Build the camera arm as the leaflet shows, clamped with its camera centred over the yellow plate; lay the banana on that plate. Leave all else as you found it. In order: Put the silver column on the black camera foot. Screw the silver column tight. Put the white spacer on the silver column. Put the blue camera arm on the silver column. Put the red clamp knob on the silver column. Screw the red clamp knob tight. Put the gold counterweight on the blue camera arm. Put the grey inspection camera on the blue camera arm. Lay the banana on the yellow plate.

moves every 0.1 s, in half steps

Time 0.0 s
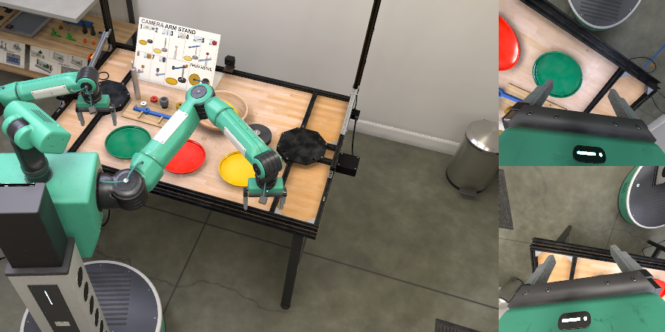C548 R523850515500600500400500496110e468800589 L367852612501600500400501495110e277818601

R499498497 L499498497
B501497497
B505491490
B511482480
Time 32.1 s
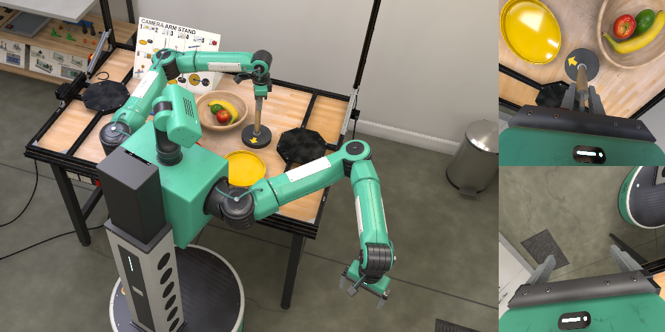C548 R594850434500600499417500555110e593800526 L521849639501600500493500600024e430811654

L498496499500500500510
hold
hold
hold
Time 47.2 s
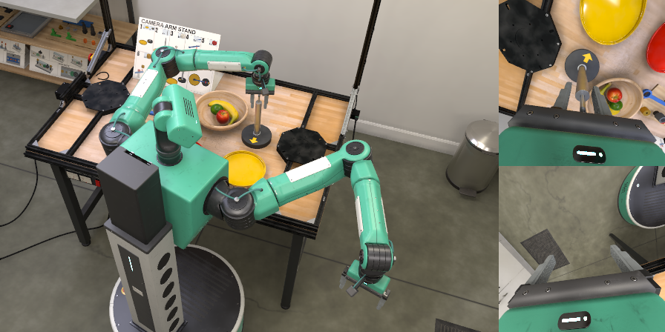C548 R594850434500600499417500555110e593800526 L521849639501600500400501501040e429809654

L497470501e504480495
L497438501
L496412498
L491402500500500500497e501428483
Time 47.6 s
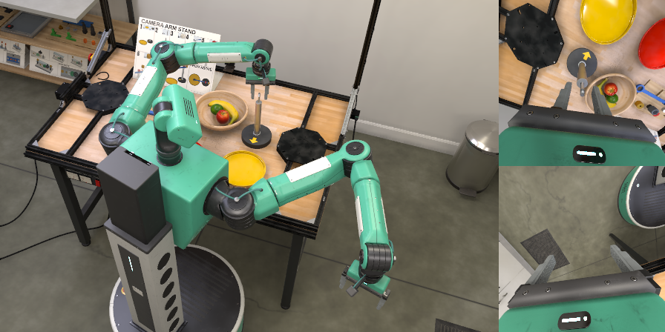C548 R594850434500600499417500555110e593800526 L520834639501600500400501501040e430802652

L465424511e470438494
L434456521e439458506
L412500531498498499500e412482516
L402526534e403504521
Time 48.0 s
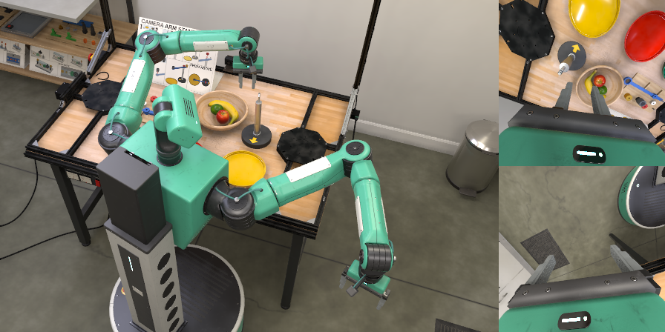C548 R594850435500600499417500555110e593800526 L506829644501600500400501500037e417791653

L401538533500498500500e406522520
L402538534e406528516
L403538532499498502500
L401538533
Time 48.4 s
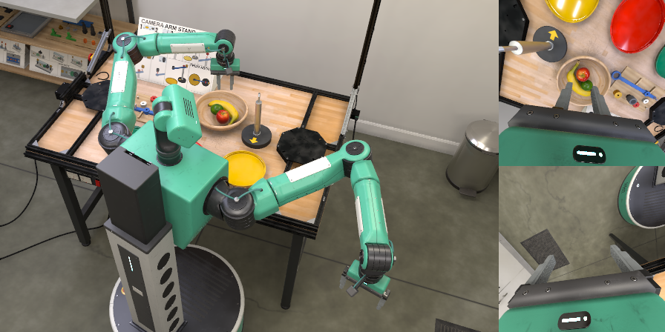C548 R594850434500600499417500555110e593800526 L484838652501600500400501499037e394797657

L401538533500498500500
L401536533
L401538533500498500500e410528487
L402538534500496500500e410524481
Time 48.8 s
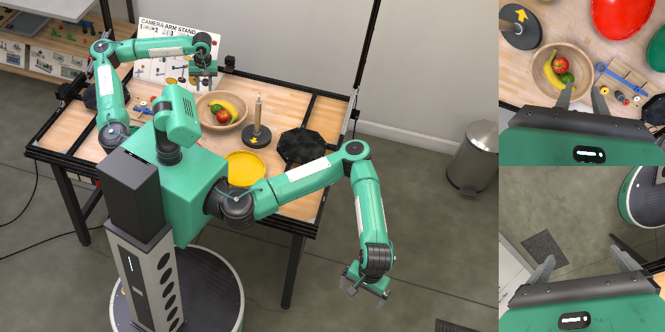C548 R594850434500600499417500555110e593800526 L462846660501600500400501498037e372804655

L402538534
L402536534499498502500
L401538531
L401538531500498500500
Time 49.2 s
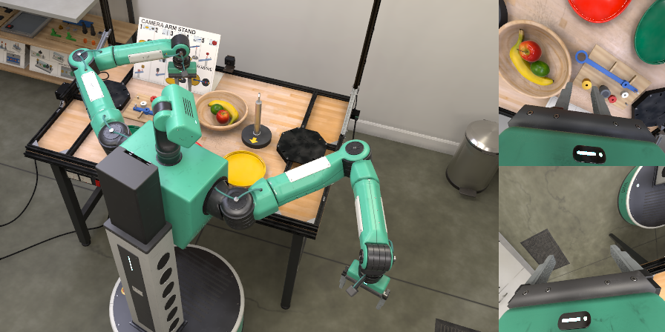C548 R594850435500600499417500555110e593800526 L441855667501600500400501496037e353811649

L403538532
L402538534502498501500
L402538534e435514454
L401538533500496500500e439518454
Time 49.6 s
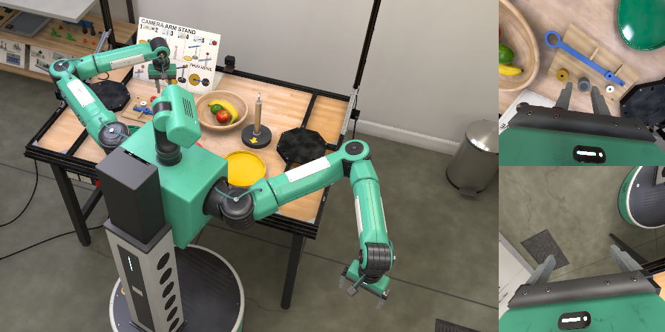C548 R594850435500600499417500555110e593800526 L419864675501600500400501495037e336816639

L403536532
L406538531
L416542529501498503500
L429544523
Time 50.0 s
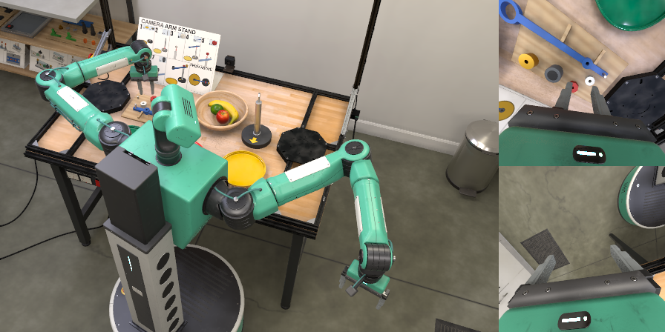C548 R594850435500600499417500555110e593800526 L400873682501600500400501493037e325821629

L452548514
L478548506
L493534501
L498520499
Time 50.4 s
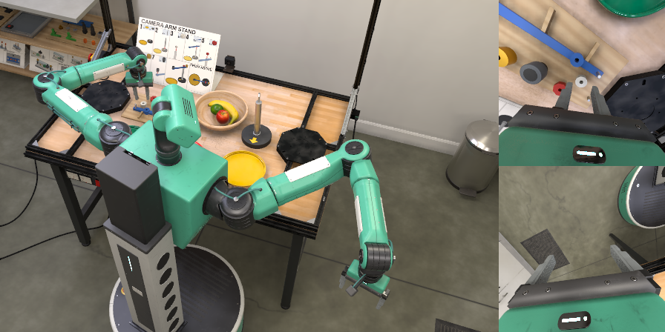C548 R594850435500600499417500555110e593800527 L395882684500600500400500493037e322822626

L499508497
L499502497
hold
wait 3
L503498499
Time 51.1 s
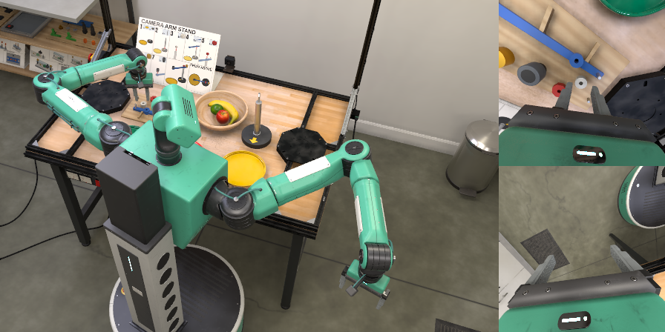C548 R594850435500600499417500555110e593800527 L395883684500600500400500493037e322822626

hold
L501498498
hold
hold
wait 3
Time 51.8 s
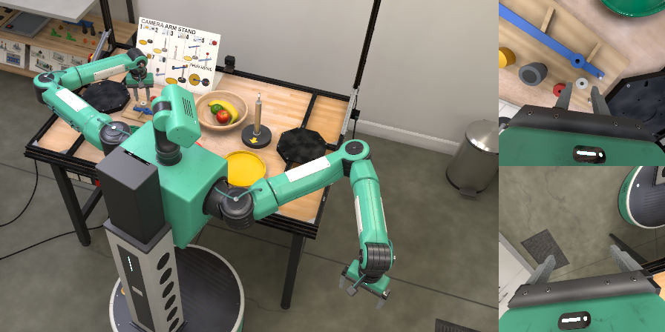C548 R594850435500600499417500555110e593800527 L396883684500600500400500493037e322822626

L499514497
L499530497501500498500
L501532498
L498528499
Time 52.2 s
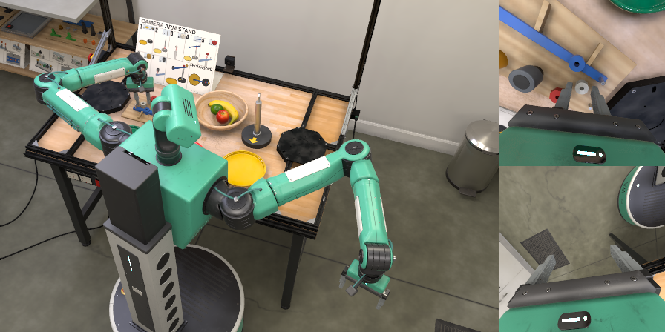C548 R594850435500600499417500555110e593800527 L396889684501600501400501493037e322823626

L500520500
L499512497
L499504497
hold
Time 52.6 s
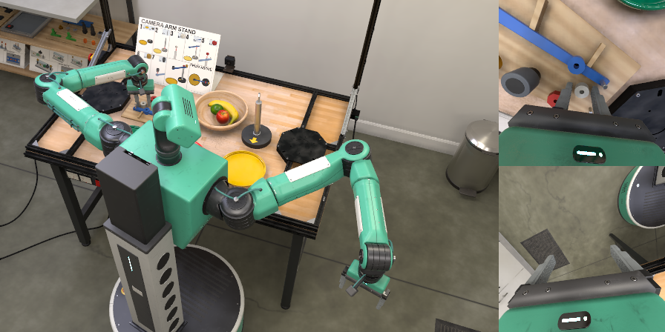C548 R594850435500600499417500555110e593800527 L396892684501600501400501493037e322823627

L498498499500500500463
hold
hold
hold
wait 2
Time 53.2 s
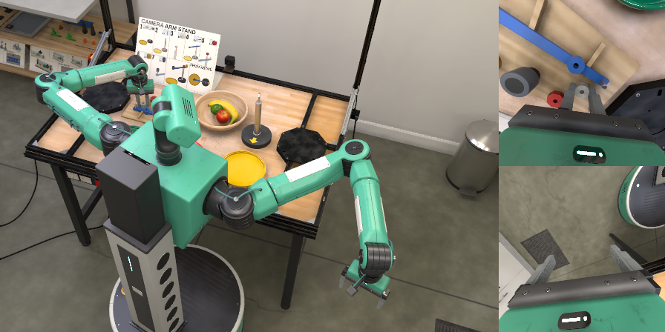C548 R594850435500600499417500555110e593800527 L395892684501600501400501493026e322823627

L501472498
L503444497500498500500
L521424492500494500500
L542418483500490500500
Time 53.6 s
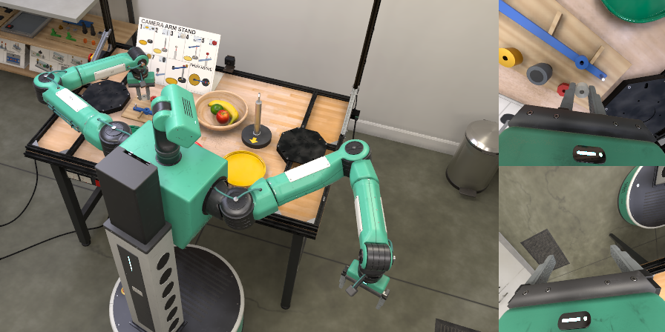C548 R594850435500600499417500555110e593800527 L399879683501600501401501489026e322822627

L565430476499484502500
Re499500502 L581446470497478501500e543482543
L586452468498476499500e550478546
L588450469500476500500
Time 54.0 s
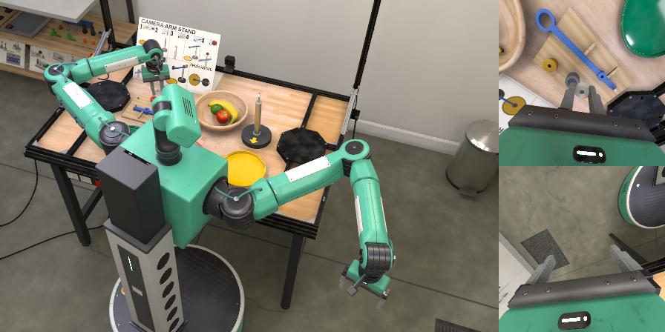C548 R594850435500600499417500555110e593800527 L414868677501600500403501475026e331819635

L586452468500478500500
L587452466501478498500
L589452467500478500500
L588452469500478500500e571472542
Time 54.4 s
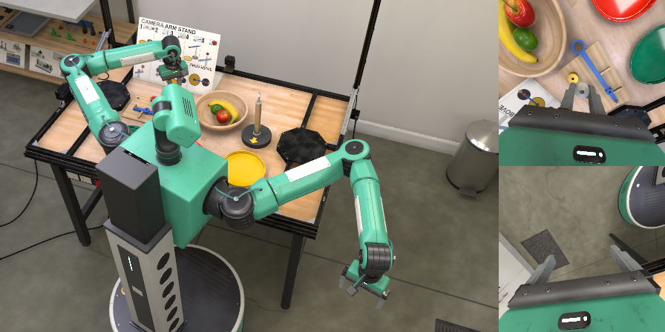C548 R594850435500600499417500555110e593800527 L437856669500600500410500457026e345815645

L586452468500476500500e575466537
L586450468500476500500e579466534
L586452468500478500500e580470531
L588452469501478498500e585468526
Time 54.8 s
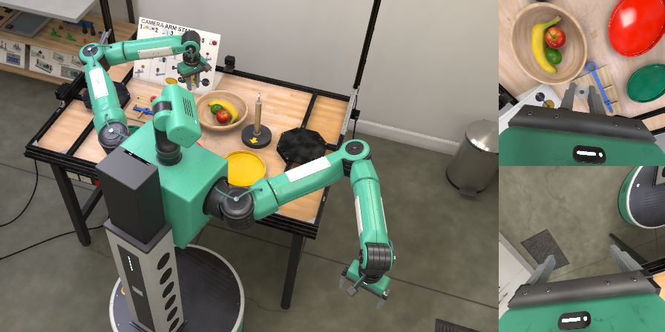C548 R594850435500600499417500555110e593800526 L456846662500600500419500441026e362807653

L586452468501476498500e587464521
L589450467499476497500
L589452467501478498500
L584454467500478500500
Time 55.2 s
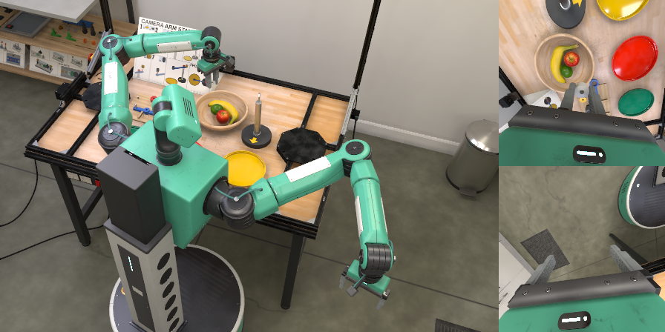C548 R594850435500600499417500555110e593800526 L476835655500600500431500427026e382799656

L586452468500476500500
L583452469501476498500
L583452469501478498500e589460486
L586450468501478498500e591458481
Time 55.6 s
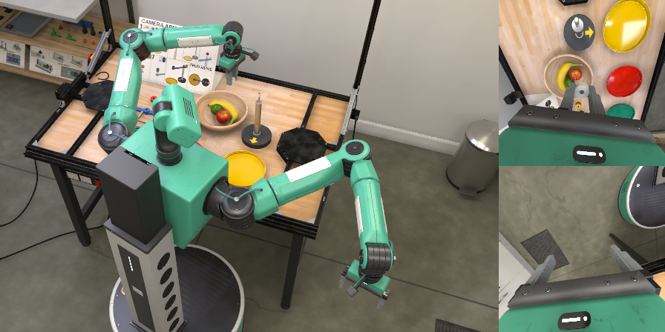C548 R594850435500600499417500555110e593800526 L493826648500600500444500417026e402791655

L586452468501478498500e591464476
L583454469501478498500
L578462471500476500500
L570474474500478500500
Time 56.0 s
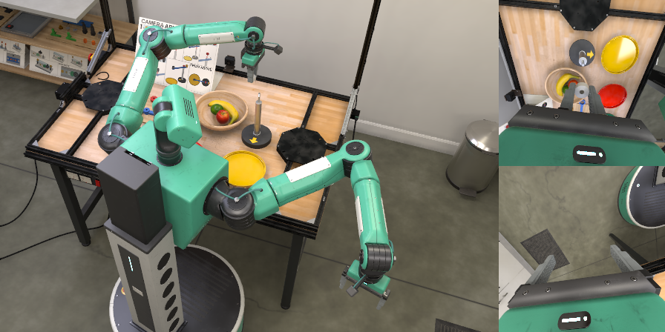C548 R594850434500600499417500555110e593800526 L515815641500600500462500408026e422783649

L547504481501486498500
L522530490
L503532497
L498520499
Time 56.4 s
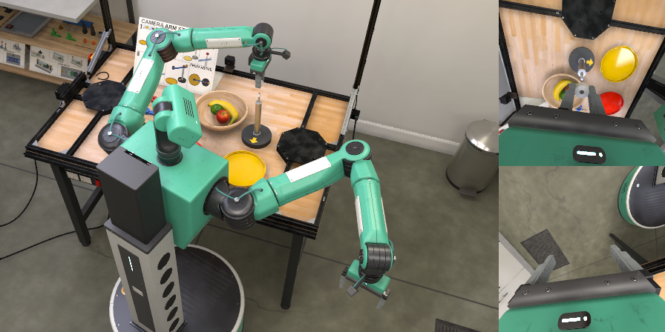C548 R594850435500600499417500555110e593800526 L520821639501600500465500406026e429784647

hold
L498500499
hold
hold
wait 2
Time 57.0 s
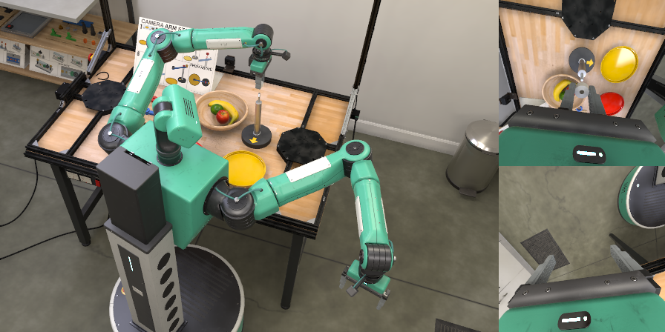C548 R594850434500600499417500555110e593800526 L520821639501600500465500406026e429785647

L494498499
hold
hold
L496498498
hold
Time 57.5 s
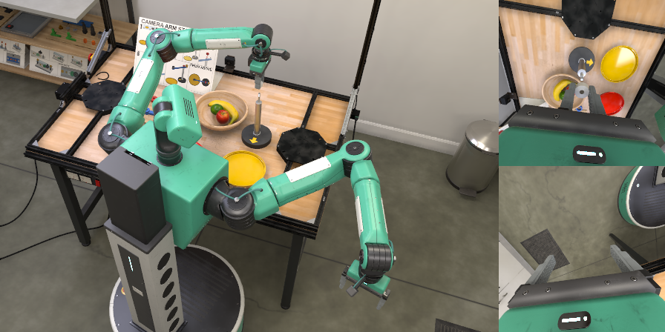C548 R594850434500600499417500555110e593800526 L520821639501600500465500406026e428785647

hold
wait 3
L500518500
L503536499
L500540500
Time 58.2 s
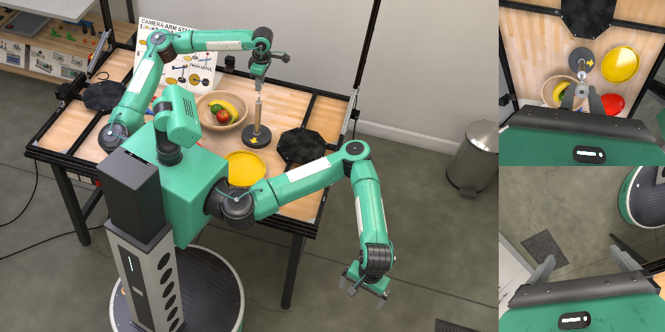C548 R594850434500600499417500555110e593800526 L520825639501600500465500406026e428787648

L498532499
L496522498
L496516498
hold
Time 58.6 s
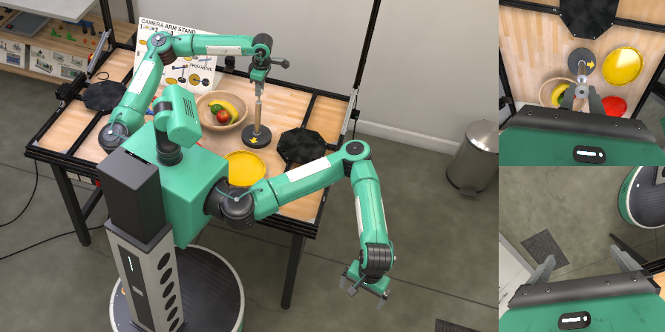C548 R594850434500600499417500555110e593800526 L520831639501600500465500406026e428790649

hold
hold
L498514499
L498530499
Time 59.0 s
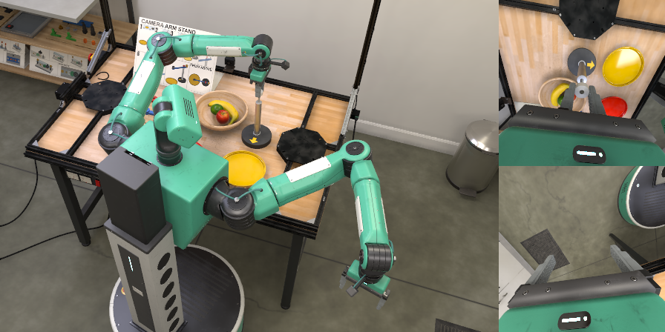C548 R594850434500600499417500555110e593800526 L520833639501600500465500406026e428791650

L497538501
L496536498
L496530498e501508503
L498522499e502504501
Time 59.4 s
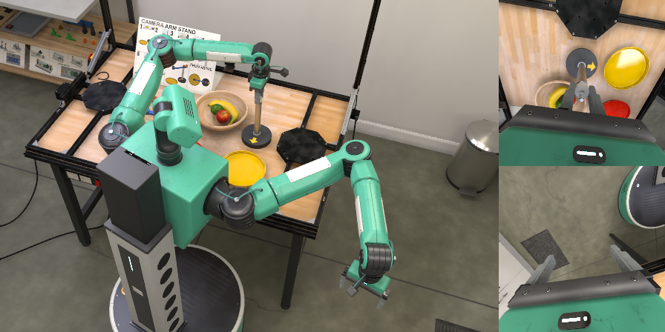C548 R594850435500600499417500555110e593800526 L520841639501600500465500406026e428794651

L498510499e504508502
hold
hold
L496502500500500500511
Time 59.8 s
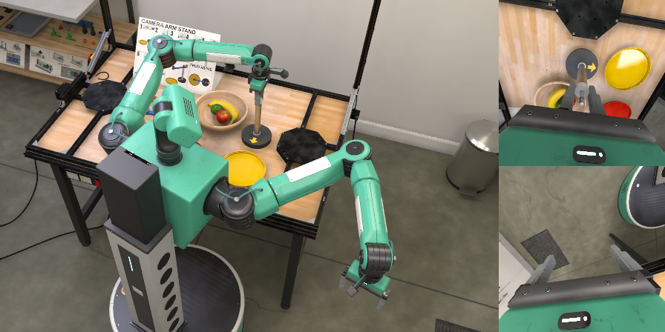C548 R594850434500600499417500555110e593800526 L521842639501600500465501406026e428794651

hold
hold
L498496499
hold
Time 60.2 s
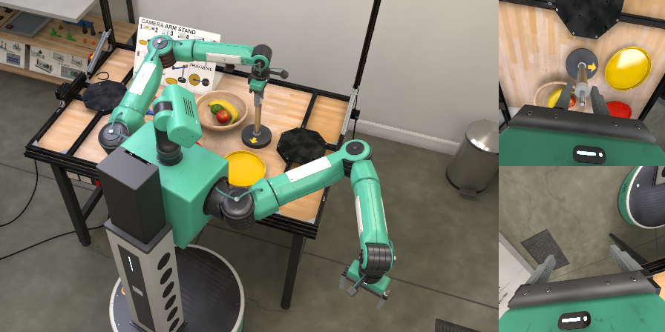C548 R594850434500600499417500555110e593800526 L520843639501600500465500406037e428795651

hold
hold
L498470499
L496440500
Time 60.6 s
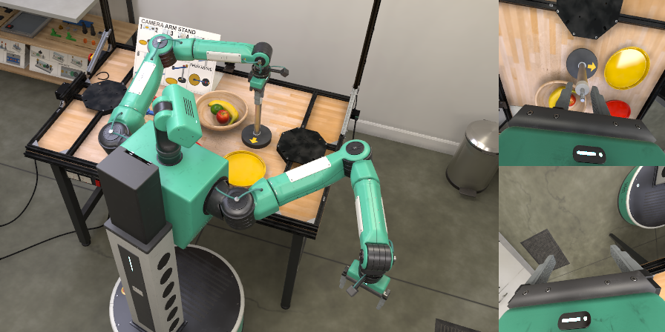C548 R594850435500600499417500555110e593800526 L521838639501600500465500406037e428794651

L484420502
L466422507
L436462516
L411514524
